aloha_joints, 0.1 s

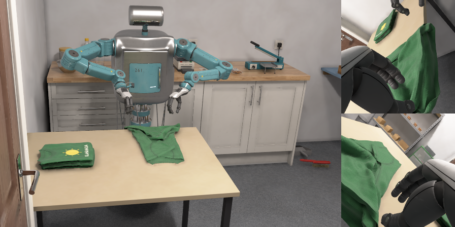R joints 97 45 -122 139 6 -78 106, 444 -139 92, 30 5 -95, 94 17 31, 32, tips 15 23 125, 21 70 126, 4 71 125. L joints 64 55 -72 124 55 -46 8, 455 119 92, 19 -7 -98, -49 86 -16, 32, tips 15 -23 124, 21 -70 125, 4 -70 125. Torso joints 278. Base. Camera 2483 -382 856, -91 22 -35, 21 98 5
[1.110, 0.961, -1.248, 2.159, 0.958, -0.809, 0.133, 0.34, 0.015, -0.023, 0.124, 0.021, -0.070, 0.125, 0.004, -0.070, 0.125, 1.692, 0.794, -2.127, 2.422, 0.110, -1.353, 1.844, 0.34, 0.015, 0.023, 0.125, 0.021, 0.070, 0.126, 0.004, 0.071, 0.125, 0.278, 0.000, 0.000, 0.000]

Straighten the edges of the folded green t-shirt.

[1.069, 0.925, -1.207, 2.211, 0.799, -0.904, 0.363, 0.34, 0.015, -0.022, 0.124, 0.021, -0.070, 0.125, 0.004, -0.071, 0.125, 1.720, 0.790, -2.115, 2.417, 0.157, -1.295, 1.803, 0.34, 0.015, 0.023, 0.125, 0.021, 0.070, 0.126, 0.004, 0.071, 0.125, 0.278, 0.000, 0.000, 0.000]
